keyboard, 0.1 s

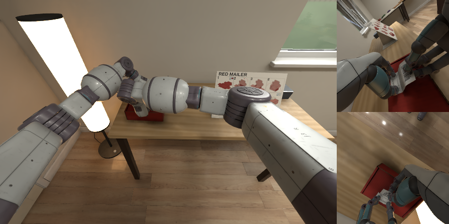R -134 509 619, 6 40 91, 1 92 -40, 0, tips 23 46 153, 31 61 153, 7 61 154. L -130 527 703, 1 100 6, -100 1 -9, 31, tips 21 -32 153, 30 -83 154, 5 -83 154. Base. Head 0 43. Camera 1410, 0 68 73, 100 0 0

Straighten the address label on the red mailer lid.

L> f1 s1 x1 thumb 1 -2 0
